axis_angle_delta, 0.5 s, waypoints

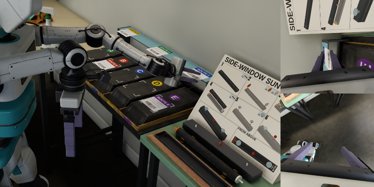R 366 -352 1151, 0 0 -100, 0 -100 0, 128. L 828 310 1034, 79 48 -38, -24 -31 -92, 26. Base. Camera 509 -1173 1780, 4 87 -50, 100 0 7

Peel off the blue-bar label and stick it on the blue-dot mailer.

left position: -0.2 -0.1 0.5; rotation: -0.38 0.86 -0.35 0.1; gripper: 0.0
